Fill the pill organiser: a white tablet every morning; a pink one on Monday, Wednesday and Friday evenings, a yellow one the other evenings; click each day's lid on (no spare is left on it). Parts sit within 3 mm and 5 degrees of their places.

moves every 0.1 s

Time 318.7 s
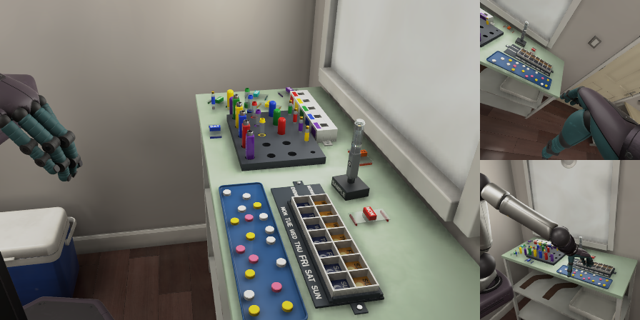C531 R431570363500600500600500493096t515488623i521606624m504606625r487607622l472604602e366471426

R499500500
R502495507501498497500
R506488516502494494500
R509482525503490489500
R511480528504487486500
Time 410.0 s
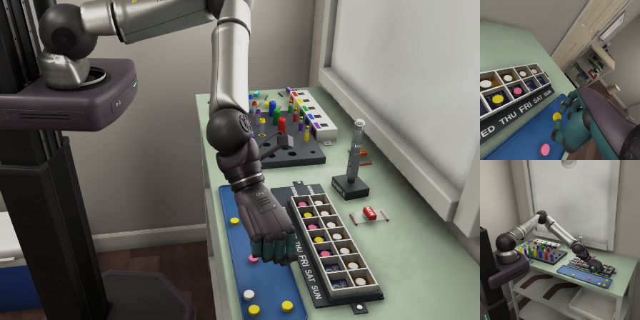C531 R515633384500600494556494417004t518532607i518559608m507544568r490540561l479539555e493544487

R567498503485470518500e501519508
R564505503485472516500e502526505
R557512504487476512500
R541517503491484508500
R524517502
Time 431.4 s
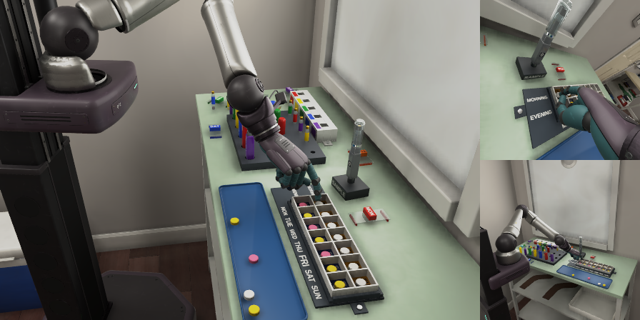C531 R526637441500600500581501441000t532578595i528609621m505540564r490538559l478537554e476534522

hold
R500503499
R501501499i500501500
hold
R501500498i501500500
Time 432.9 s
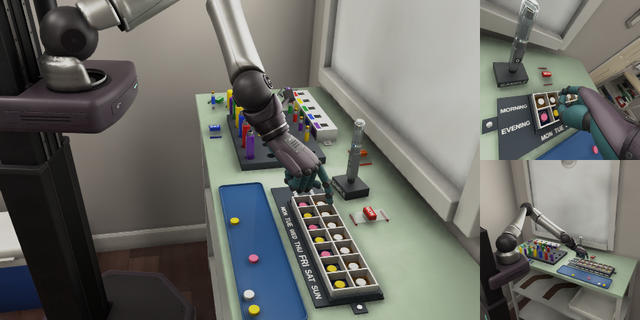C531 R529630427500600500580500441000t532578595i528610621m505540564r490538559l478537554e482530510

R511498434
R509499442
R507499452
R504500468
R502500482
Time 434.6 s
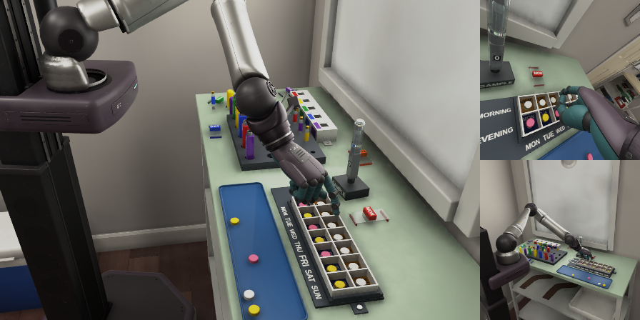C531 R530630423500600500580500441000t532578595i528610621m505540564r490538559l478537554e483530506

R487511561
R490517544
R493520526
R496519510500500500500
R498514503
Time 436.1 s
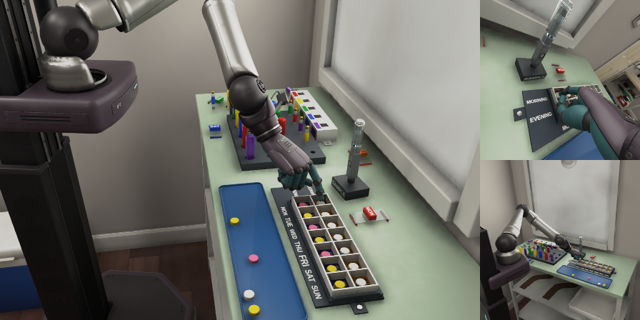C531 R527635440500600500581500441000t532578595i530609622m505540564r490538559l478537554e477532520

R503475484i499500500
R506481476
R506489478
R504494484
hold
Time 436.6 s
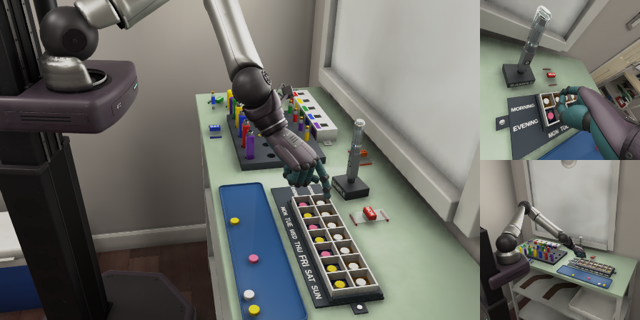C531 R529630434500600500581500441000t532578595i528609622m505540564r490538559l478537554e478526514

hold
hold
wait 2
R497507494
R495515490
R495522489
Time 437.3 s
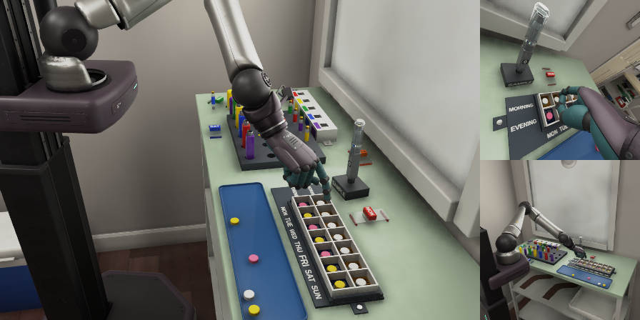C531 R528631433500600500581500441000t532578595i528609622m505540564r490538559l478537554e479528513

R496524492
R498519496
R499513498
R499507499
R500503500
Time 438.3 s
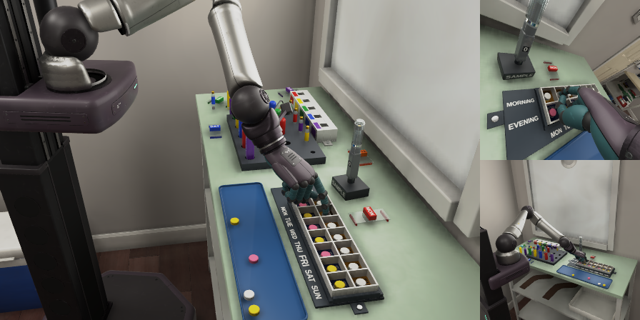C531 R528638431500600500581500441000t532578595i529610621m505540564r490538559l478537554e482536513

R499492499
R499485498
R500480493
R502481478
R505487461
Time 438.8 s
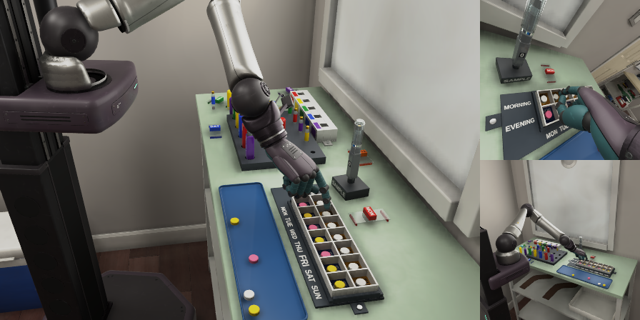C531 R528633430500600500581500441000t532578595i529610622m505540564r490538559l478537554e481531511

R507497450
R507506449
R504513462
R502517478
R500516491
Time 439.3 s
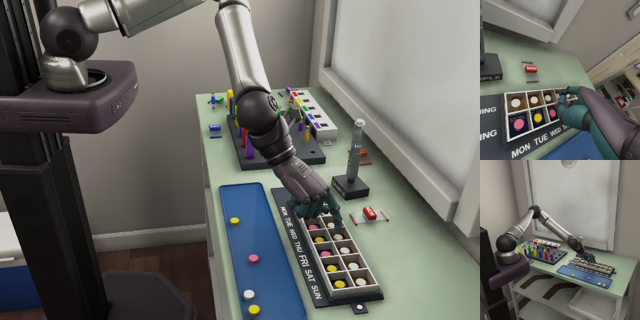C531 R531635414500600500581500441000t532578595i529610622m505540564r490538559l478537554e488535498

R499512497
R499507498
hold
R499501498i499500500
hold
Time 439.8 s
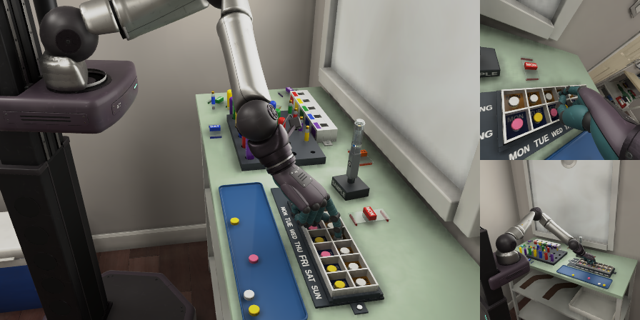C531 R531638413500600500581500441000t532578595i529610621m505540564r490538559l478537554e489538498

hold
R499500499
R499496499
R499491498
R496483495
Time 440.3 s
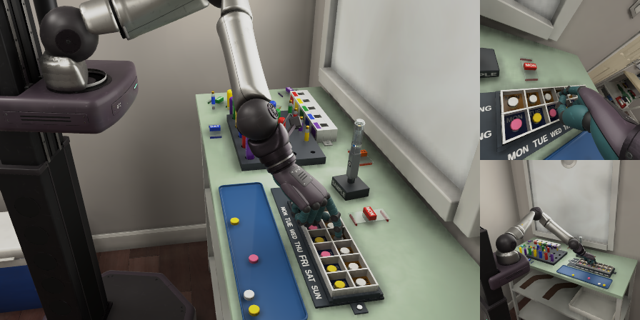C531 R531637412500600500581500441000t532578595i528610621m505540564r490538559l478537554e489537497

R492478489
R482482475
R473493464e509504476
R475508466
R482518476
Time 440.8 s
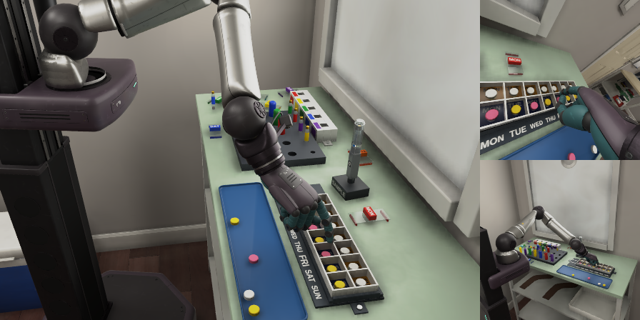C531 R525633404500600500580500441000t532578595i528610621m505540564r490538559l478537554e490535492

R491519489500499500500
R496514496
R498507499
hold
R499501501
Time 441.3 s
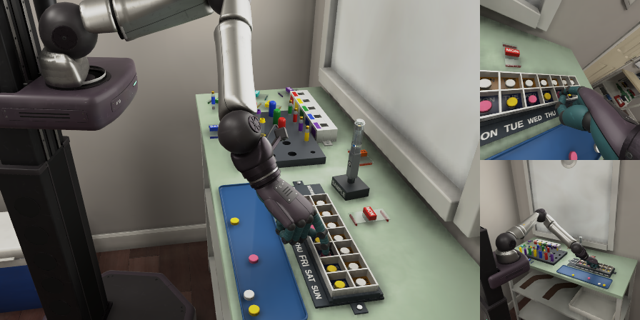C531 R523638401500600500581500441000t532578595i528610621m505540564r490538559l478537554e492540489

R499500502
hold
R499499501i501499500
R499496500
R499493500
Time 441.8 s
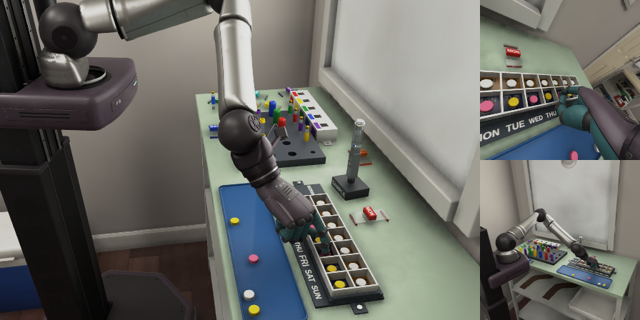C531 R523638402500600500581500441000t532578595i529610621m505540564r490538559l478537554e492540489

hold
hold
hold
hold
R501490500
R505484501
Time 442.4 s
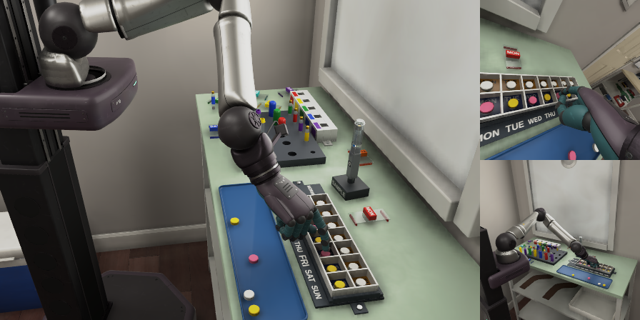C531 R523636402500600500581500441000t532578595i529609621m505540564r490538559l478537554e491538490

R519486504
R530495506
R529508506
R519515504
R508515501
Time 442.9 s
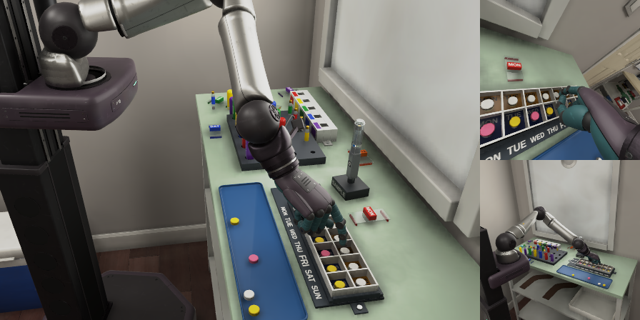C531 R531635403500600500581500441000t532578595i529609621m505540564r490538559l478537554e491537490

R502511500
R500506499
hold
R500501498
hold
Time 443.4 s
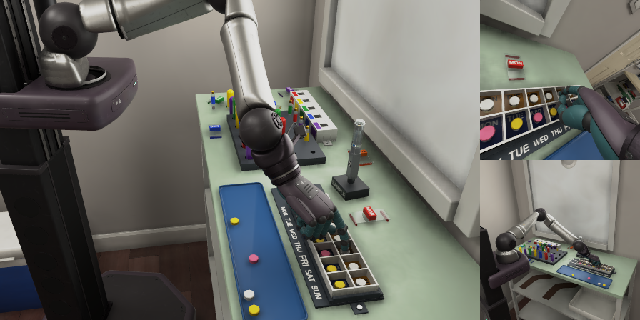C531 R532638403500600500581500441000t532578595i529609621m505540564r490538559l478537554e492539489

Ri499501500
R499499499
R499496500
R499492500
R499484499i500499500
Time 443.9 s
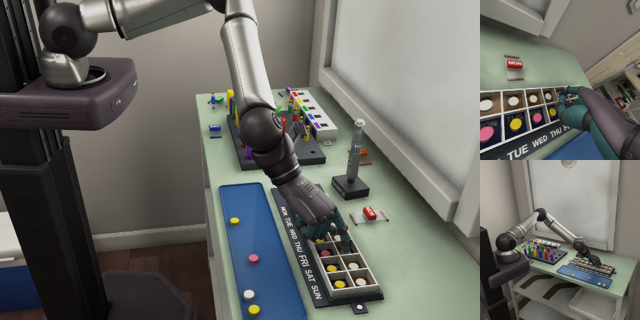C531 R532637403500600500581500441000t532578595i528610621m505540564r490538559l478537554e492539489

R500479495
R503477482e499488490
R506479468e502494477
R508486461e505503468
R508491462
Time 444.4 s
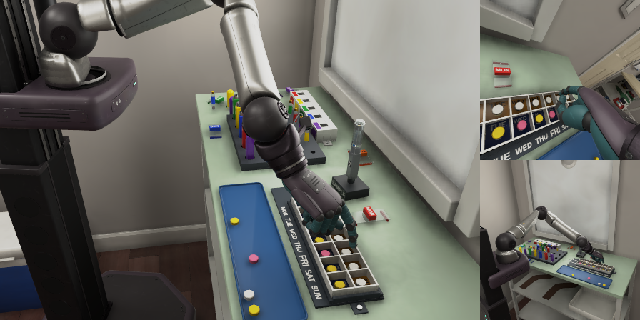C531 R534630396500600500581500441000t532578595i528610621m505540564r490538559l478537554e492535484

R506496473
R503498485
hold
hold
hold
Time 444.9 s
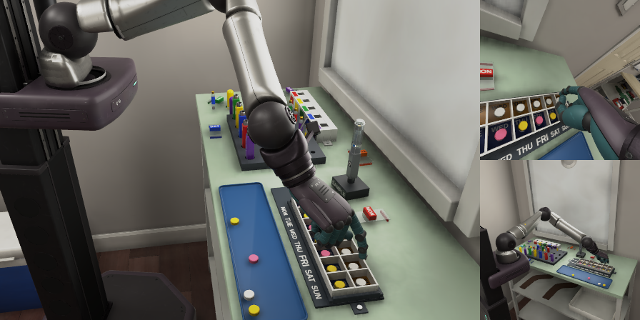C531 R536629389500600500581500441000t532578595i528610621m505540564r490538559l478537554e492536478

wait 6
Rt500498502
Rt499486514i499499501m500498512
Rt494457530i497499502m500510541r500500502l500500501
Rt490434529i496496503m500541557r500501505
Rt487432516i496495502m501565547l501501504
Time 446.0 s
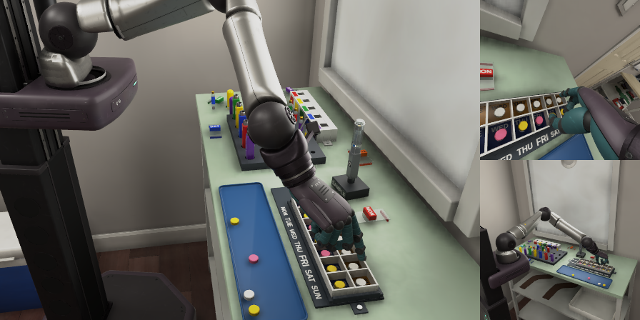C531 R536629389500600500581500441039t526530626i525608623m506559614r490538562l478537555e492536478

Rt488453503i498497502m501550523r500502504
Rt492474498m500525504r500501502l501500502
Rt495486497m500513499l500500501
Rt498491497r500501501l500501501
R499500501t499500499i500494501m500497499r500501502l500501502
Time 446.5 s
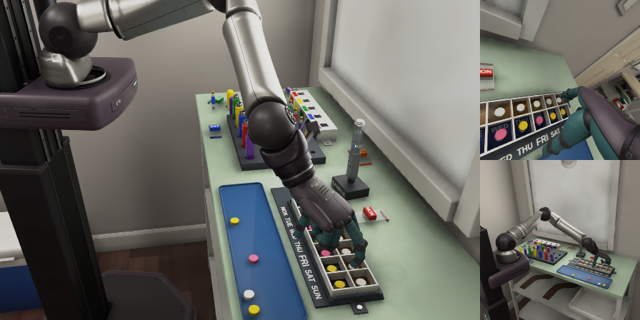C531 R536629389500600500581500441096t515490624i524606624m506605625r491540565l479538559e492536478

R503498506t500514501i500483502m500488500
R509495513t500516501i500484501
R520494525500494500500t500513500i500487500m500488500
R529495536500485500500t500511500i500490500m500488500
R536498545500475500500t500513500i500488500m500488500e499501513
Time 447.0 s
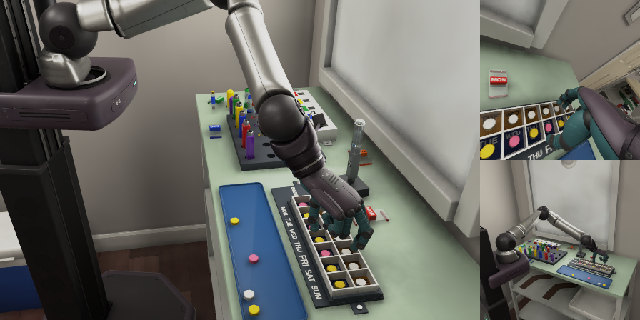C531 R542628397500600500585500448060t515509624i524584626m506585625r490540566l479539560e492535481

R539499549500468500500t500512500i500488500m500488500e500504509
R541499551500464499500t500503500i500499500m500499500r500500499l500500499
R541499552500462499500t500499500i500498500m500498500r499500500l500501500
R541501551500461499500t500499500i500499500m500499500
R540505550500462500500t500505499i500494499m500495499r500500498l500500499e504514493
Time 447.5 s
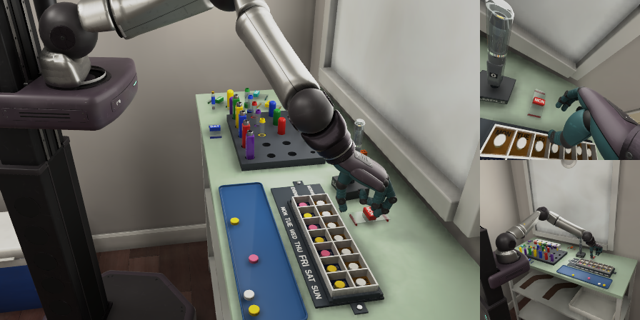C531 R558628416500600499600500494046t515516625i524576626m506578625r490540566l478540560e492536483

R532513540500469500500t499500500i500499500m500499500r501500500l501500500e505519492
R522520528500478500500t500505500i500498500m500498500r500500499l501500499e505522492
R512519516t500501500m500498500r500500501l500500501
R505513507501494499500t500503500m500499500l500499500
Rt499500500m500499500l500500501
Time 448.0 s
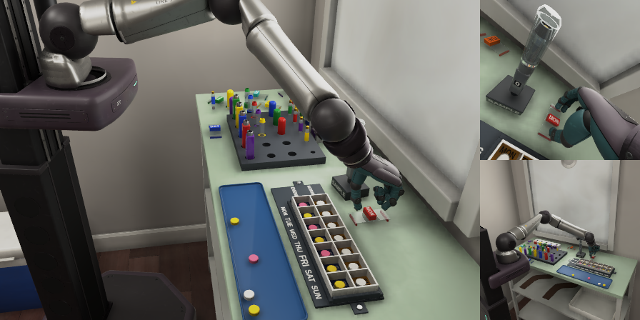C531 R566634426500600499598500518039t515520624i524574625m506575625r490540566l479539559e493542481

R499502500
Rt500499500i500501500
hold
hold
R500505500t500510500i500490500m500491500
R500511500t500512500i500488500m500488500
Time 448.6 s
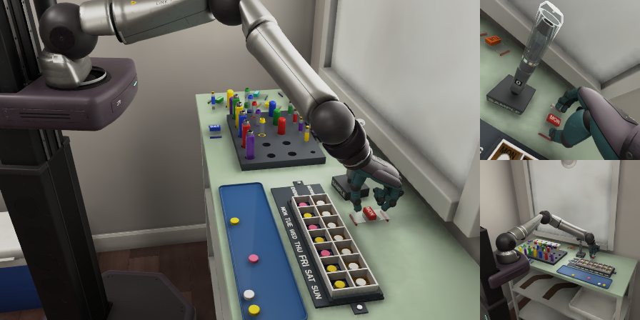C531 R566635426500600500598500519037t515521624i524573625m506573625r490540566l479539560e493543480

R500512500t500512500i500488500m500488500
R499509500t500502500i500498500m500499500l500500499
R499505500t501506498i499497499m500498499r500500498l500500498
Rt500499500i500499500m500499500r499500500l500500499
Rt500504499i500496499m500496499r500500499
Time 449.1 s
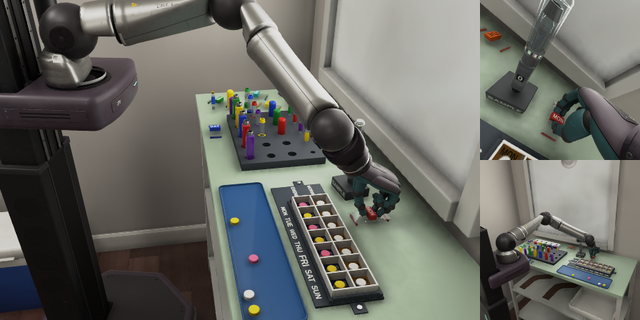C531 R566638426500600500598500519015t515532624i523562625m506563625r490540565l479539559e494545480

Rt500504499i500496499m500496499r500500497l501500497
hold
hold
Rr500500497l500500498
R499497500l500500498
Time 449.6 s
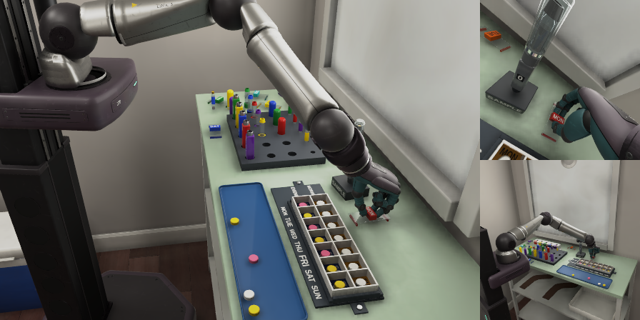C531 R566638426500600500598500519013t515533624i524560625m506561624r490540561l479539555e494545480

R499488500r500500497l500501498
R497476500r500501498l500501498
R489462502503501499500e495475508
R478456504507501498500e493468508
R460464508511502497500r500501499l500501499
